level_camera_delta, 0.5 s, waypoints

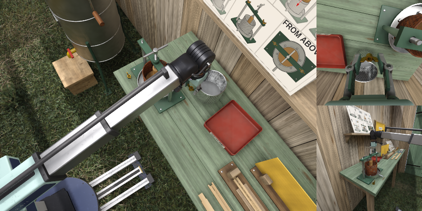R 120 820 396, -1 100 0, -69 0 72, 40. Base. Camera 1003, -2 93 36, 100 2 0

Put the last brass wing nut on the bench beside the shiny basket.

R503629467500520499496 B500500500
